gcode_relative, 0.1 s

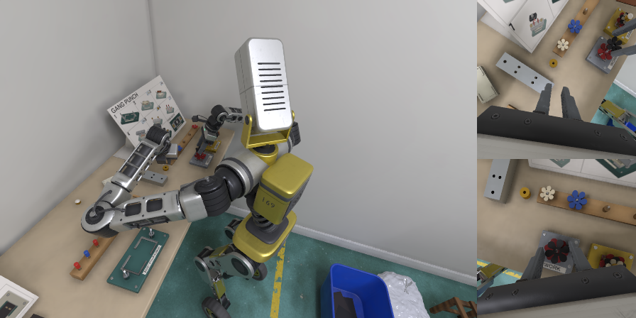R 406 -87 77, 25 31 -92, 78 -62 0, 47. L 395 124 129, 30 -30 -91, -71 -70 -1, 20. Base. Camera -209 536 787, 40 -64 -65, -78 -61 13

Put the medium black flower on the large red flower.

T1 G91 G1 X-1.1 Y0.5 Z-2.8 A0.0 B0.0 C0.4 S41.3
